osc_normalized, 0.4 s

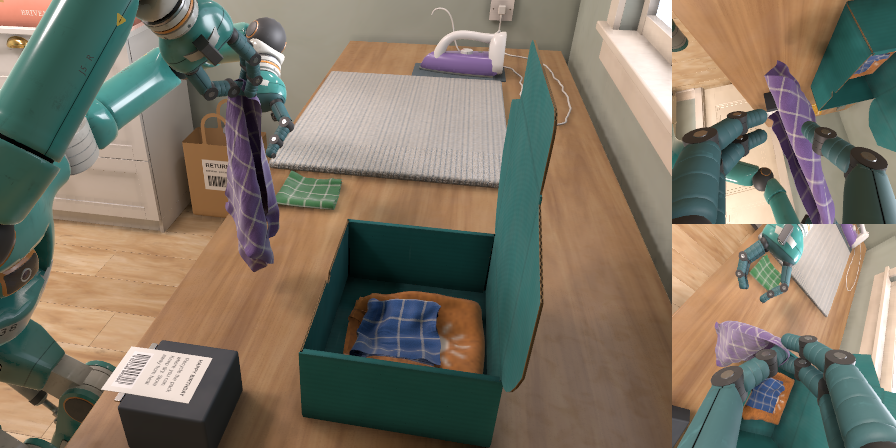R 555 66 1131, 20 67 -72, 64 46 61, 0, tips 0 -4 145, 12 5 147, -12 0 146. L 511 206 966, 16 -78 -60, 96 -1 27, 34, tips 0 27 145, 12 -25 146, -12 -25 146. Base. Camera 848 -644 1382, -20 83 -53, 97 23 0

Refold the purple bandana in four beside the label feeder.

[0.008, 0.022, 0.002, 0.001, 0.001, 0.251, 1.00, 0.000, 0.000, 0.000, 0.000, 0.000, 0.000, 0.000, 0.000, 0.000, -0.042, -0.161, -0.111, -0.092, 0.234, -0.073, 0.46, 0.000, 0.000, 0.000, 0.000, 0.000, 0.000, 0.000, 0.000, 0.000, 0.000, 0.000, 0.000]
